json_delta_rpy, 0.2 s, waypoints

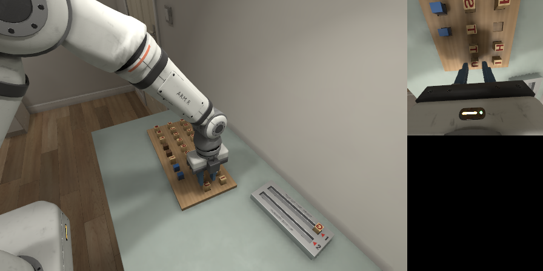R 570 63 904, 0 -1 -100, 100 -6 0, 32. Base. Camera 360 -267 1417, 39 65 -65, 87 -50 1

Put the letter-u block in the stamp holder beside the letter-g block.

{"arm": {"position": {"x": -0.4, "y": 0.2, "z": -7.2}}, "base": {"forward": -0.2, "left": 0.0, "turn_left": 0.0}}
